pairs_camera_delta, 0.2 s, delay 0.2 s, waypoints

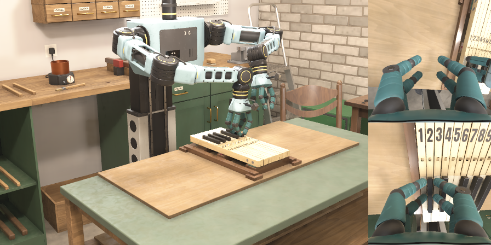R 214 34 1850, -1 97 26, -78 15 -61, 11, tips 18 -13 130, 19 14 132, -19 14 130, -19 -13 130. L 328 -64 1934, 13 99 -2, -67 7 -74, 30, tips 19 23 131, 19 -23 131, -19 -23 131, -19 23 131. Base. Camera 652, -2 -96 -29

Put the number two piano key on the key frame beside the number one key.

R: position x=-10 y=-39 z=-18 grip=+18 thumb thumb_x=+0 thumb_y=-10 thumb_z=+1 index index_x=+0 index_y=+9 index_z=+0 middle middle_x=+0 middle_y=+8 middle_z=+1 ring ring_x=+0 ring_y=-9 ring_z=+0 | L: position x=-1 y=+0 z=+0 rotation rx=+0.0 ry=+0.0 rz=+0.0 thumb thumb_x=+0 thumb_y=+0 thumb_z=+0 index index_x=+0 index_y=+0 index_z=+0 middle middle_x=+0 middle_y=+0 middle_z=+1 ring ring_x=+0 ring_y=+0 ring_z=+0 | base forward=+0 left=-1 turn_left=+0.0
